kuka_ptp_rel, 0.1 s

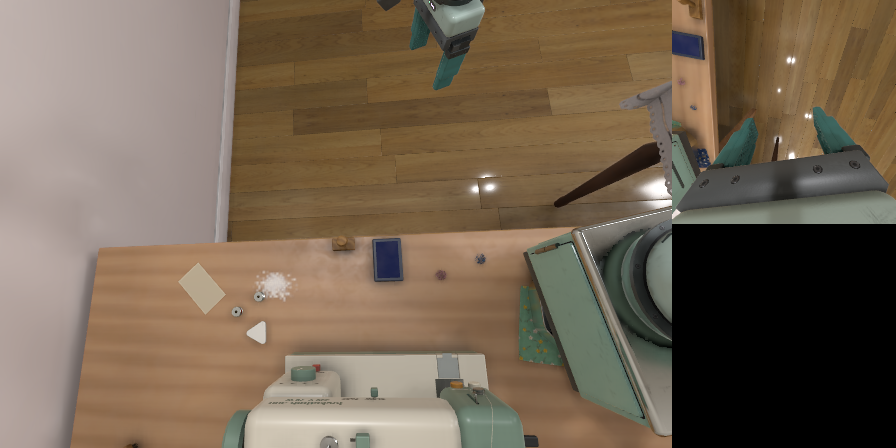R joints 67 32 0 107 8 41 98, 201 -449 226, 8 4 -100, 16 -99 -3, 78. Camera 386 -92 710, 6 -25 -97, -97 22 -11

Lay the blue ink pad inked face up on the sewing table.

PTP_REL {A1 1.88, A2 0.86, A3 2.71, A4 0.97, A5 1.63, A6 -0.21, A7 -4.53}
